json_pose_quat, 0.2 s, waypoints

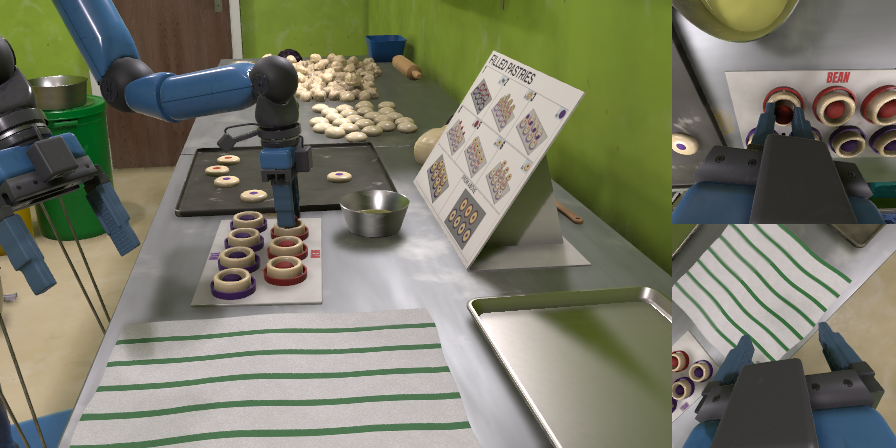R 395 -479 171, 50 -27 -82, -48 -88 0, 94. L 539 -17 42, 6 -1 -100, -12 -99 0, 27. Base. Camera 681 -1099 456, -5 93 -37, 100 5 -1
{"right": {"position": [0.395, -0.479, 0.171], "rotation": [0.073, 0.925, -0.236, 0.287], "gripper": 0.094}, "left": {"position": [0.539, -0.017, 0.042], "rotation": [0.002, 0.998, -0.061, 0.033], "gripper": 0.027}, "base": [0.000, 0.000, 0.000]}

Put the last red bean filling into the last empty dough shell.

{"right": {"position": [0.395, -0.478, 0.171]}, "left": {"gripper": 0.065}}
